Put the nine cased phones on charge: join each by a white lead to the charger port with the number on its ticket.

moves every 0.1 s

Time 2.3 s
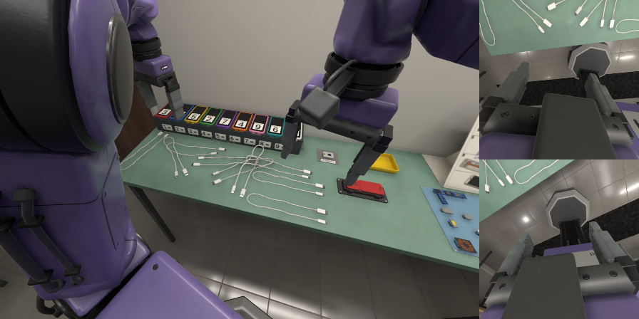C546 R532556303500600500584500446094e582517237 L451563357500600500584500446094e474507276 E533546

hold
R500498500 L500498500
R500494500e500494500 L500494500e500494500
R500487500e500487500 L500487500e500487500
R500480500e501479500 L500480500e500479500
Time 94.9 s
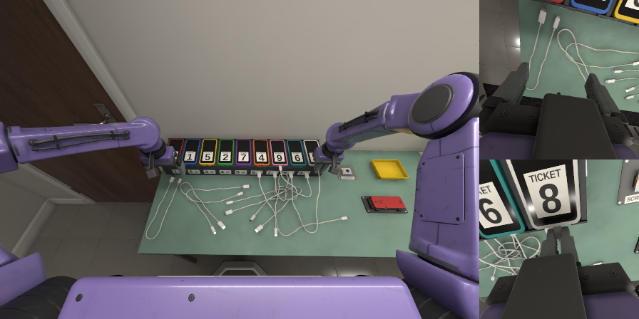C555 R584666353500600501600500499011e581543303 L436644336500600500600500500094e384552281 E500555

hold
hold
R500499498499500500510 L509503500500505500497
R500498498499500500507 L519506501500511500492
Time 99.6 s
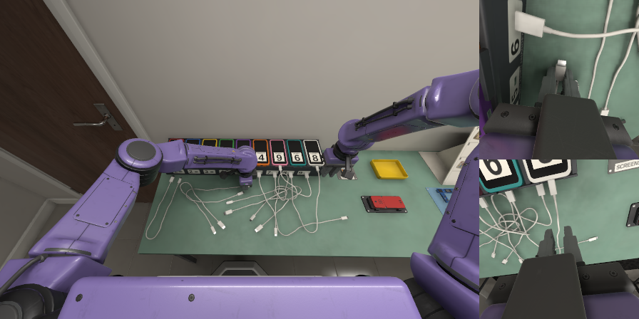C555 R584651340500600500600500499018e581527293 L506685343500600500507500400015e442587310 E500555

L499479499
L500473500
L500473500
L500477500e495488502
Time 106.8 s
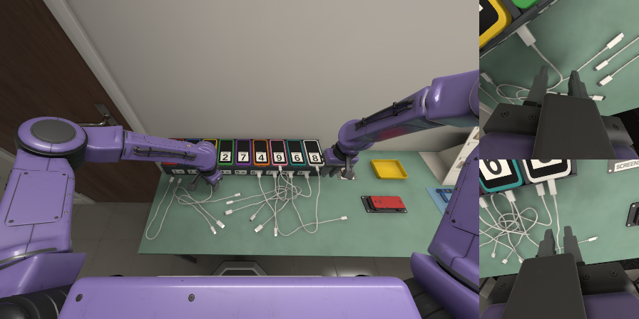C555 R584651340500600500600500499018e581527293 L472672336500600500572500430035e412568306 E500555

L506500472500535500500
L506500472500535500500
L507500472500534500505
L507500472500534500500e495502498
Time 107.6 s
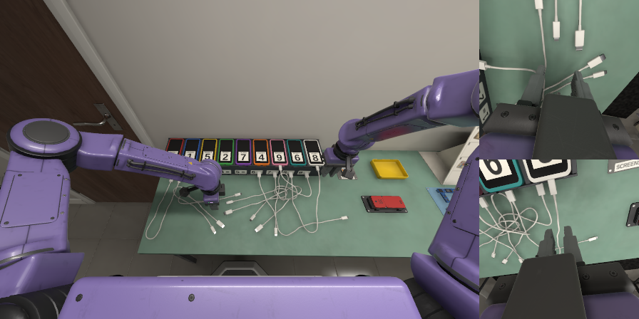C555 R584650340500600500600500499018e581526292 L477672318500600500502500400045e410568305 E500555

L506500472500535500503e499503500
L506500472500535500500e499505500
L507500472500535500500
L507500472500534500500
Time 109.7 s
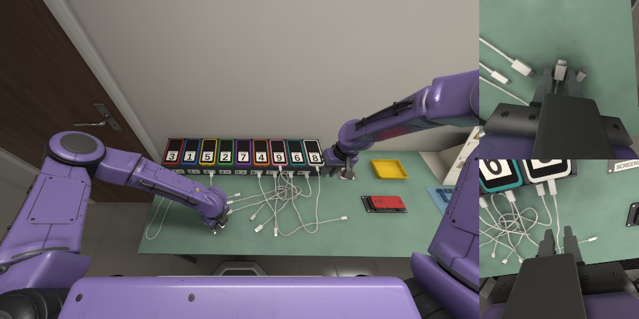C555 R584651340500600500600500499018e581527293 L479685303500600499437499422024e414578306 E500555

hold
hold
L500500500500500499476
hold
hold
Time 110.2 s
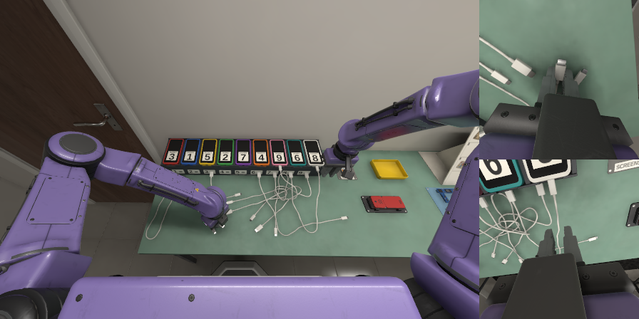C555 R584651340500600500600500499018e581527293 L479685303500600499437500422015e413578306 E500555

L500500500500500500500
L500497500
L500491500
L500483500e496489499
L500475500e494485498
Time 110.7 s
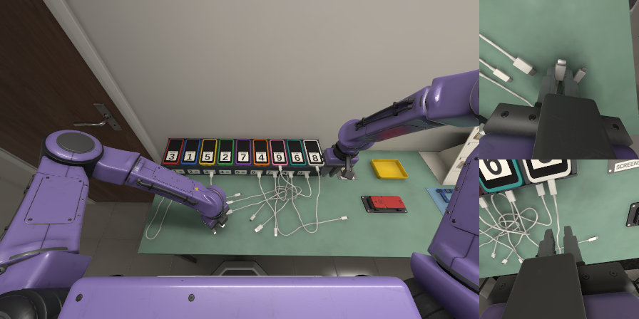C555 R584651340500600500600500499018e581527293 L479683303500600500437500422015e413576306 E500555

L500473499e493484498
L500475499e494485497
L500482499
L500489500
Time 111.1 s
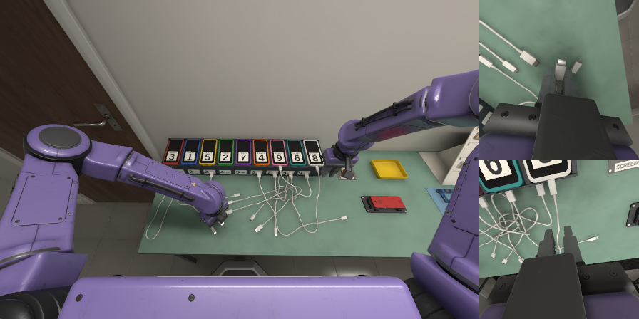C555 R584651340500600500600500499018e581527293 L479675303500600500437500422015e411572305 E500555

hold
hold
hold
hold
L497500504501494500500
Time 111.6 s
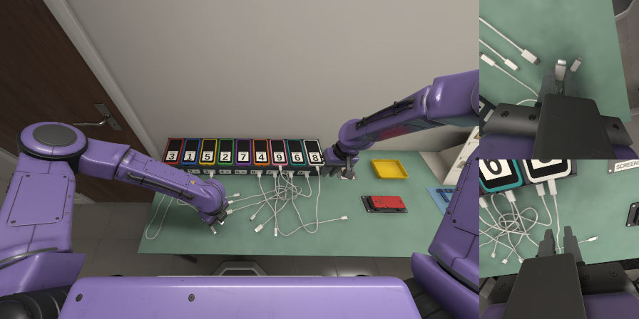C555 R584650340500600500600500499018e581526292 L479674303500600499437500422015e410570305 E500555

L494500509501486500500
L490499515500477500500
L487499520500471500500e489497495
L485499522500468500500e487497494
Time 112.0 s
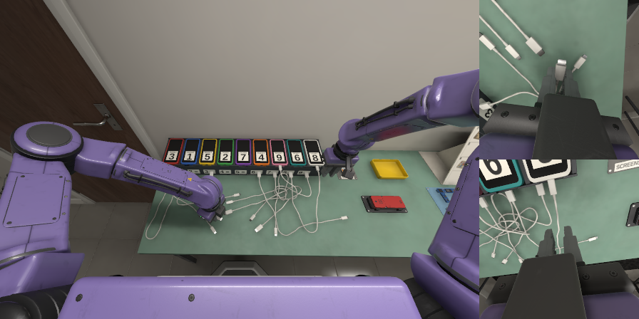C555 R584650340500600500600500499018e581526293 L477673307500600500454500411015e408569304 E500555

L485499523500467500500e488499494
L484499523500466500500e489499494
L485498523500466500500e489499494
L485498523500466500500
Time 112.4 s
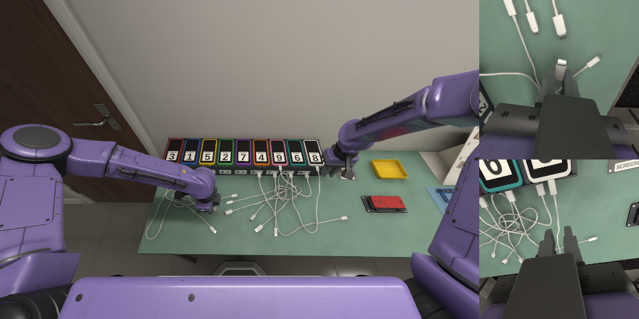C555 R584651340500600500600500499018e581527293 L472673314501600500490500401015e405569302 E500555

L485499523500466500500
L484499523500466500500
L484499524500466500500
L485498523500466500500e493497496
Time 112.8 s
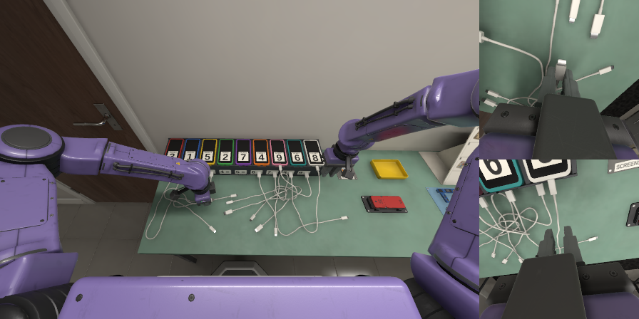C555 R584650340500600500600500499018e581526293 L467673322501600500527500404015e402568301 E500555

L485499523500466500500e495499497
L485499523500466500500e495500497
L484499523500466500500e495500497
L484498523500467500500e497499498
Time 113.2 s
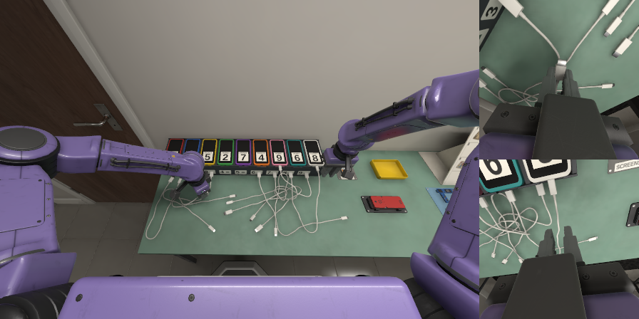C555 R584651340500600500600500499018e581527293 L462673329501600500561500421015e401568300 E500555

L484498523501467500500
L484499523501466500500
L485500523501466500500
L485501524500466500500
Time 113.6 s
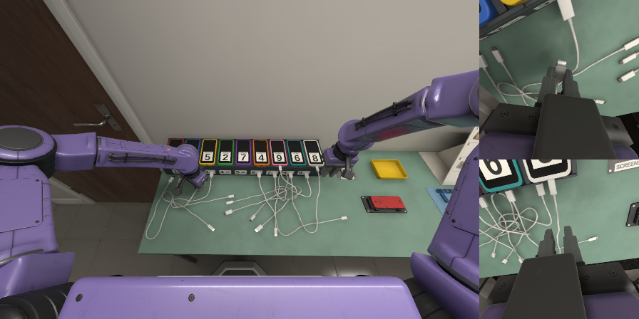C555 R584651340500600500600500499018e581527293 L457673336500600501586500449015e400567300 E500555

L485503524500466500500e503502502
L485510523500467500500e504507503
L485516523501468500500e505512504
L488518523501475500500
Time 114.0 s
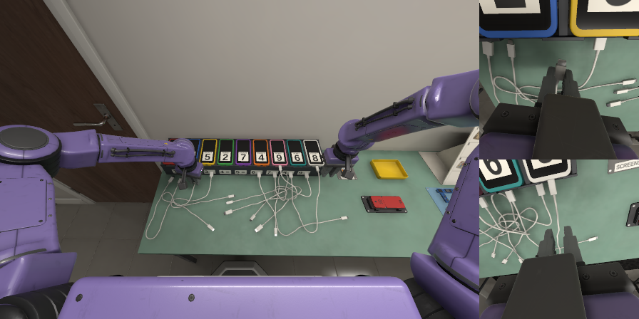C555 R584651340500600500600500499018e581527293 L452675344500600501599500483015e402568300 E500555

L492516522501483500500
L496510516501491500500
hold
hold
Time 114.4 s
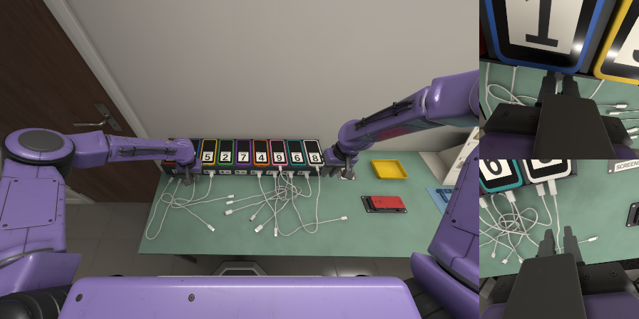C555 R584651340500600500600500499018e581527293 L450679349500600502600500499015e404571302 E500555

hold
hold
L500499501499500499500
L500499502
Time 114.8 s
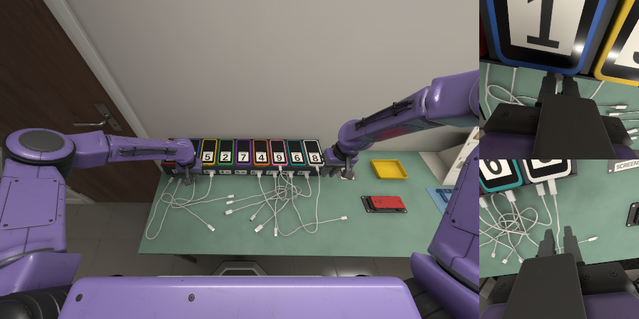C555 R584651340500600500600500499018e581527293 L450679350500600502600500499015e404571302 E500555

L500499504498500499500
L501499506
L501499509
L501500510
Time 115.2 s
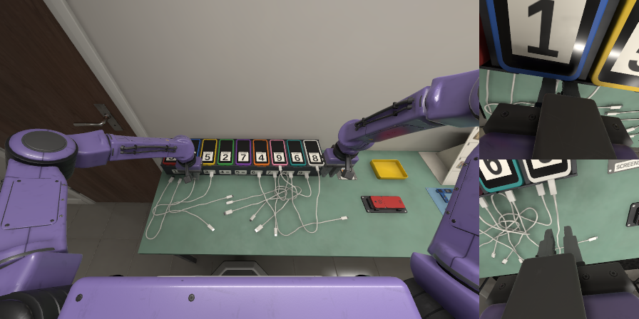C555 R584651340500600500600500499018e581527293 L450679351501600500600499499015e405572303 E500555

L500500512
L500500514501500500500
hold
L499500512
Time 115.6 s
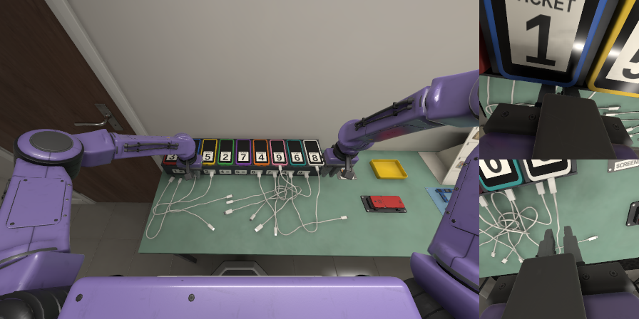C555 R584651341500600500600500499018e581527294 L450679354501600499600499499015e407574304 E500555

hold
L500500507
L499500505
L499500502
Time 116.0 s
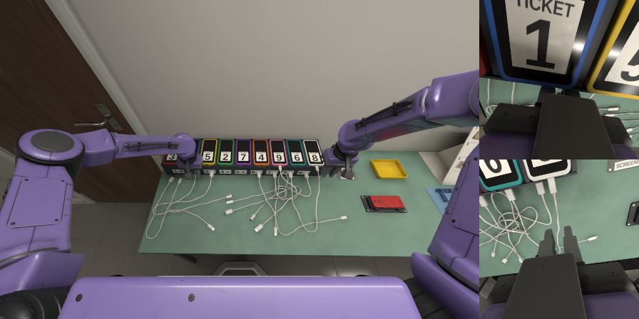C555 R584651341500600500600500499018e581527294 L450679354500600499600500499015e407574304 E500555

L499500499
L500500498
L500500498
hold
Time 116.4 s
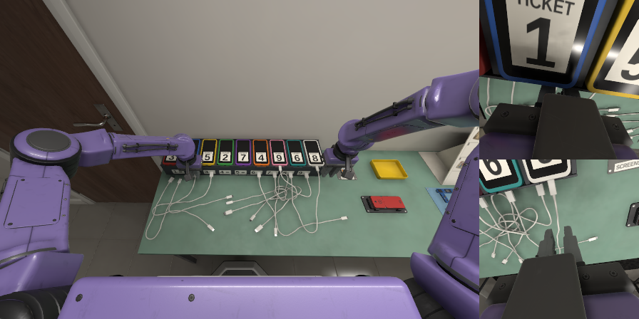C555 R584651340500600500600500499018e581527293 L450679353500600501600500499015e406572303 E500555

hold
L500500498500500500510
L500500498500500500507
L500498499
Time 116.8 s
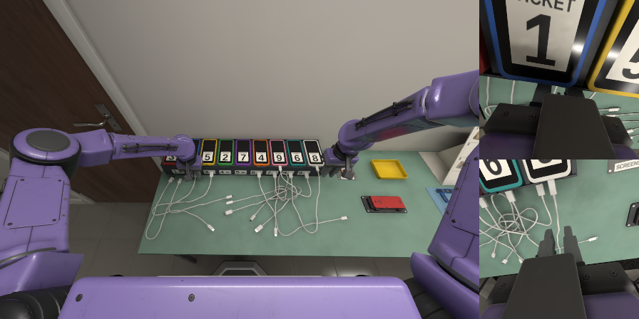C555 R584651340500600500600500499018e581527293 L450679353500600501600500499022e406572303 E500555

L500490500
L497481500500501500511e491492495
L486470498499504500500
L472465495499507500513
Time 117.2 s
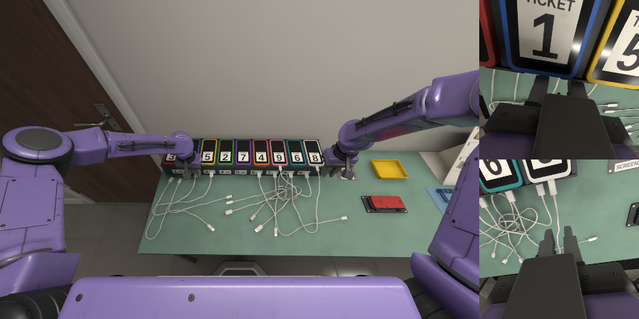C555 R584651340500600500600500499018e581527292 L449674353500600501600500498033e403570301 E500555

L459463492499511500500
L453466490499512501506
L458472491499511501500e467489472
L467479493499509500500e475495478
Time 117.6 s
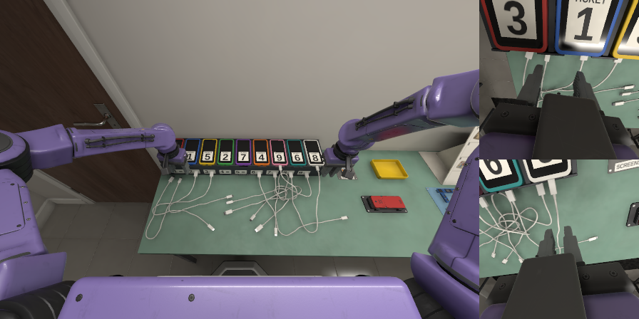C555 R584650340500600500600500499018e581526293 L436663350500600500599500486052e393564293 E500555

L480488496
L490494498500503500500
hold
hold
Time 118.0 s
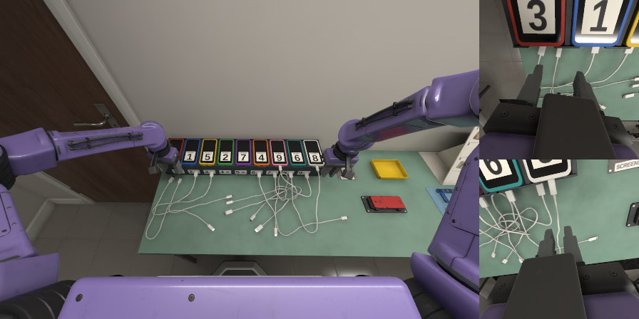C555 R584651340500600500600500499018e581527293 L431660349500600500598500481052e389563289 E500555

hold
L499508499500500500469
L499516499
L499527498501500501500
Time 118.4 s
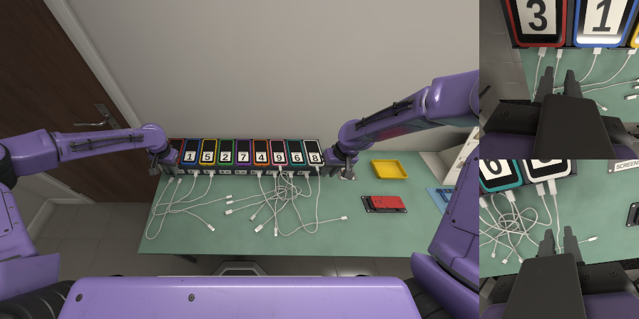C555 R584651340500600500600500499018e581527293 L431663349500600500598500481021e389564290 E500555

L499534498
L499539497502501501500
L499540497502501500500e505519506
L499538498e505521506
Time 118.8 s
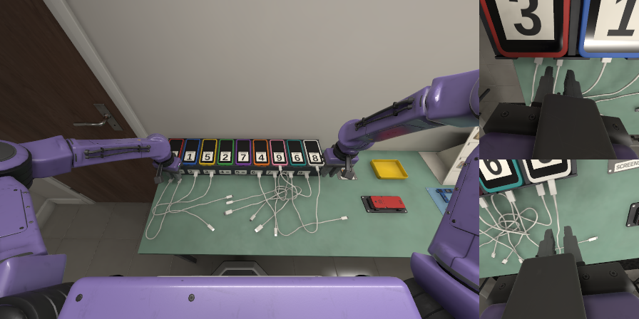C555 R584651340500600500600500499018e581526293 L431675348499600502598501480021e391568293 E500555

L499534499502500500500
L499529499
L500523499
L500515500
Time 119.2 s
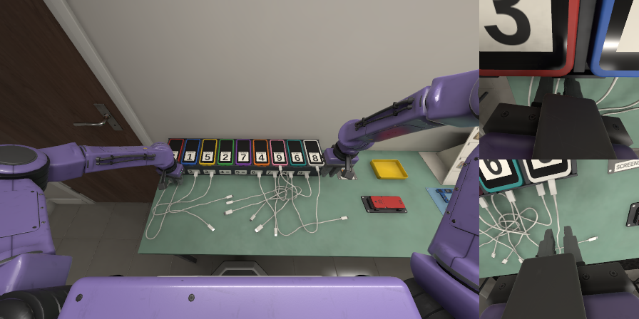C555 R584651340500600500600500499018e581527293 L430684348499600503598501481021e393574294 E500555

hold
hold
hold
L500500499500500500479
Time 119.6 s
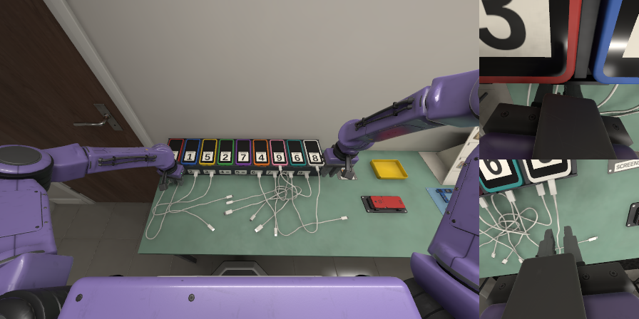C555 R584651340500600500600500499018e581527293 L430685348499600503598501480021e394575295 E500555

hold
hold
hold
L500499500
L500494500
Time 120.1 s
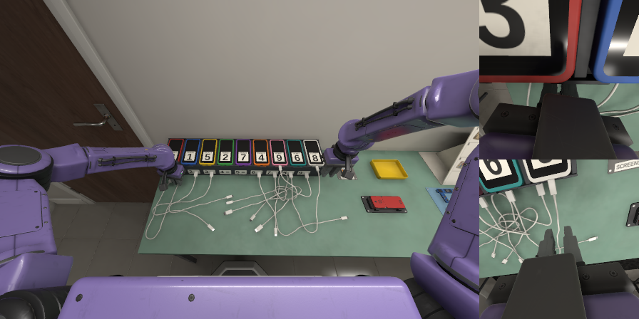C555 R584651340500600500600500499018e581527293 L430685348499600503598501481011e394575295 E500555

L500487500499500500500
L500478500498500499500
L500473499
L500473499498500499500e493488494
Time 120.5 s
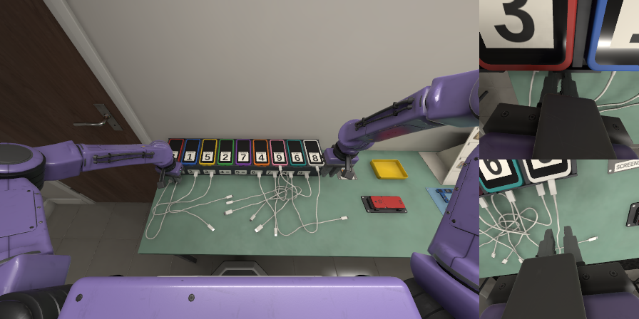C555 R584651340500600500600500499018e581527293 L430680348500600502598500481011e392572294 E500555

L500478499498500500500e494493495
L500486500e497495497
Le499498499
hold
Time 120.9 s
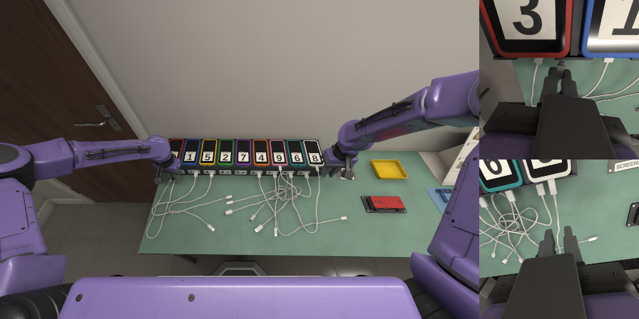C555 R584651340500600500600500499018e581527293 L430675348500600500598500481011e391570293 E500555

hold
hold
L502493500
L505486500500498500500
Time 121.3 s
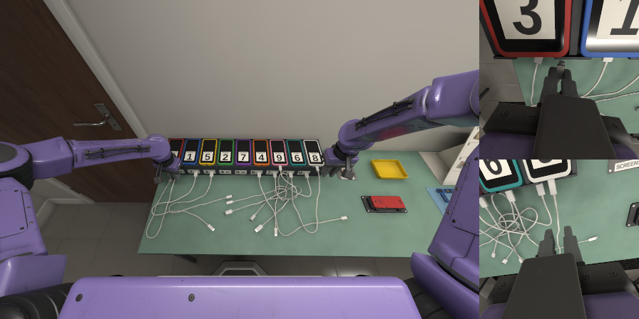C555 R584651340500600500600500499018e581527293 L431673348500600500598500481011e391569292 E500555

L513478501500495500500
L521475501500491500500
L531480502501488500500
L536488503501486501500e519491514
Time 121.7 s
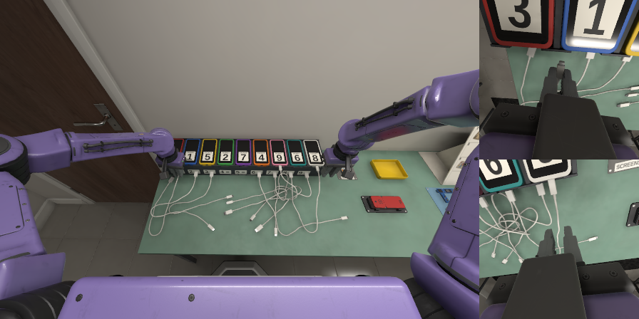C555 R584651340500600500600500499018e581527293 L437666348500600501600500490011e393565293 E500555

L531496507501488500500e518499514
L521499511500492500500
L510500510
hold
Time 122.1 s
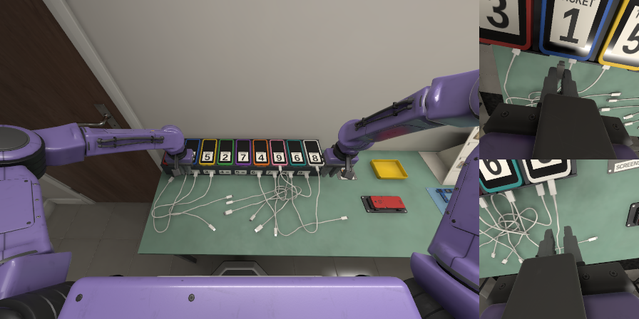C555 R584651340500600500600500499018e580527293 L444666351499600501600501499011e398565297 E500555

hold
hold
hold
L500499501
L500499502
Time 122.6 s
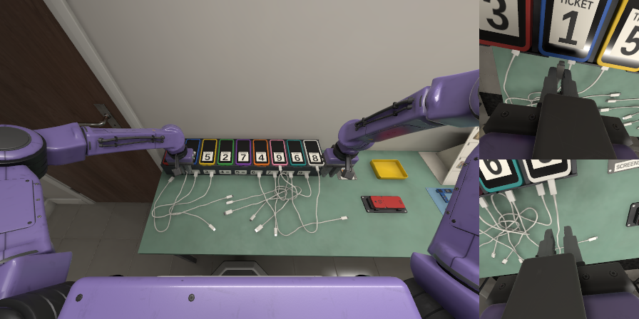C555 R584651340500600500600500499018e581527293 L444666352499600501600501499011e398565298 E500555

L500499504
L500500506
L500500508
L500500510
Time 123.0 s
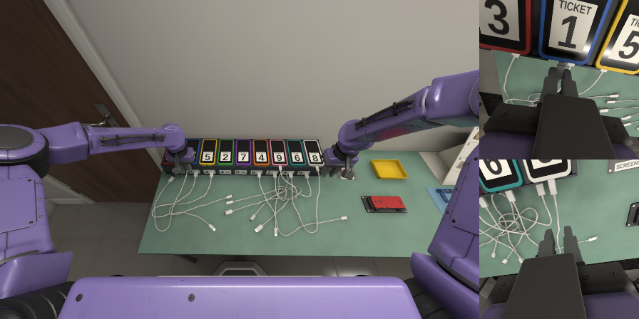C555 R584651340500600500600500499018e581527293 L444666353499600501600501499011e399565299 E500555

L500499511
L500499512
L500500512
hold
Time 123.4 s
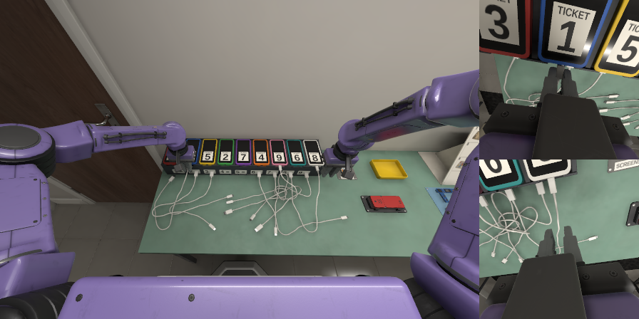C555 R584651341500600500600500499018e581527294 L444666356499600500600501499011e401566301 E500555

hold
hold
L499499504
L499499501
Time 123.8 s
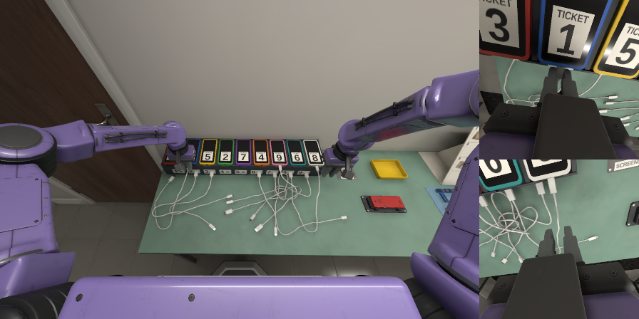C555 R584651341500600500600500499018e581527294 L444666356499600500600501499011e401566301 E500555

L500499499
L500499497
L500499497
hold
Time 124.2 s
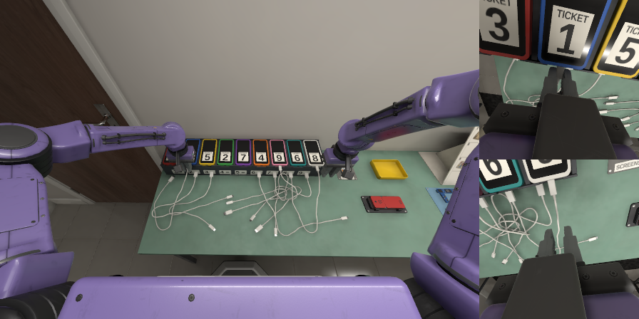C555 R584651340500600500600500499018e581527293 L444666354499600501600501499011e400565299 E500555

hold
hold
L500499498500500500510
L500499498500500500507
hold
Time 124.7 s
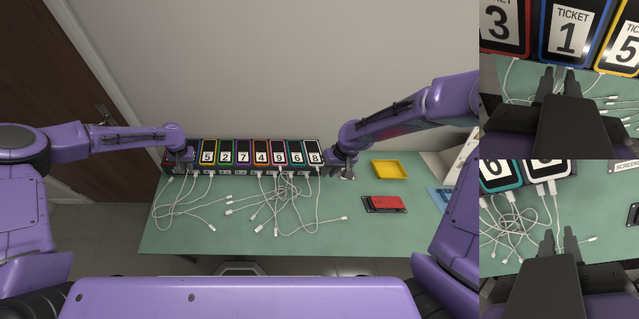C555 R584651340500600500600500499018e581527293 L444666354499600501600501499018e400565299 E500555

hold
L499495500
L499486501500501500500
L489481499500506500514
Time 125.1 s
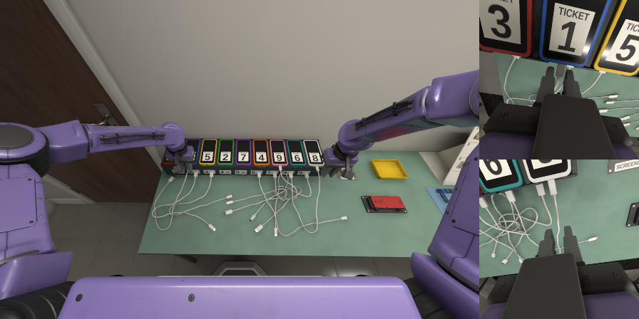C555 R584651340500600500600500499018e581527293 L444664354499600501600501499018e399564298 E500555

L473482494499516500500e476498482
L456489490499525500513
L445495488499531500500
L446500488499531500507
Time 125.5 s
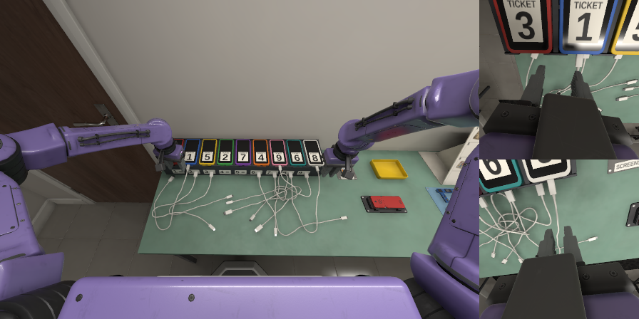C555 R584651340500600500600500499018e580527293 L433660352500600501597500477045e390564292 E500555

L455501490499526500500
L469501493499519500500
hold
L493500498
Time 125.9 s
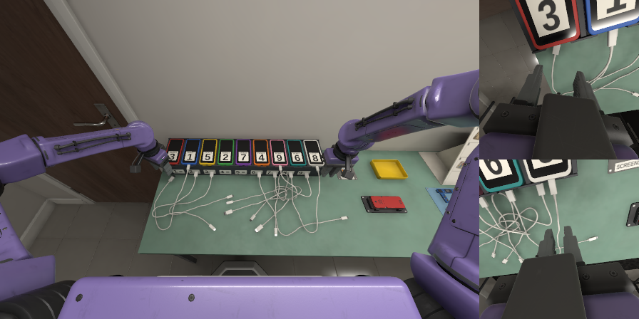C555 R584651340500600500600500499018e581527293 L421660349500600500589500454052e384565285 E500555

hold
hold
hold
L500508501501500500473
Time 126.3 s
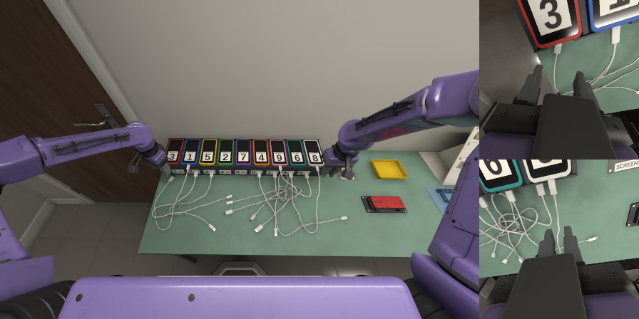C555 R584651340500600500600500499018e581527293 L421660349500600500588500453052e384565285 E500555

L500516502
L499527502502500500500e504515507
L498534503
L498539503502500500500
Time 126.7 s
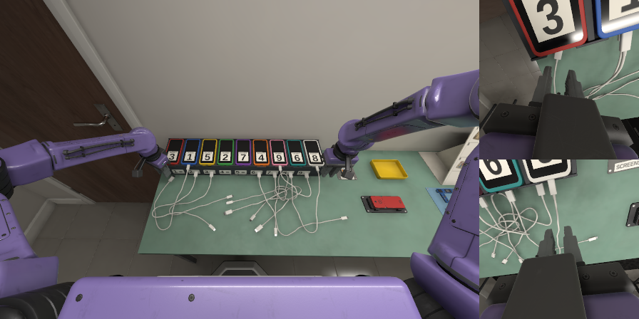C555 R584651340500600500600500499018e581527293 L420668350500600501588500453025e385568286 E500555

L498540503503501500500
L499538502
L499534502
L500529502
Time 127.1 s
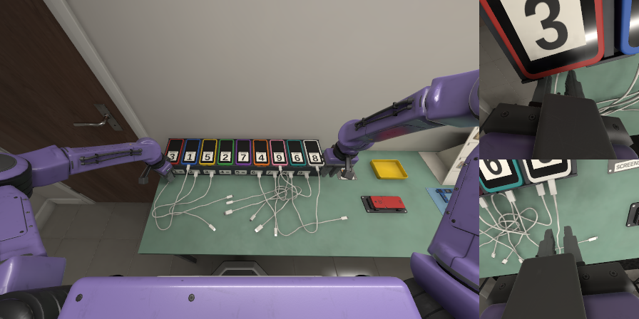C555 R584651340500600500600500499018e581527293 L420680351500600503588501452025e388574290 E500555

L499523502e506514505
L500515501
hold
L500502500
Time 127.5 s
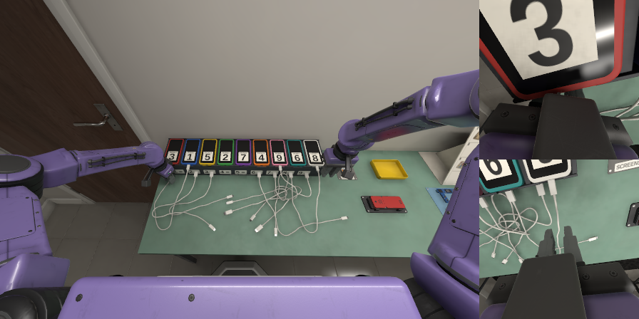C555 R584651340500600500600500499018e581527293 L420685351500600503588501452025e390577291 E500555

hold
hold
L500500500500500500475
hold
hold
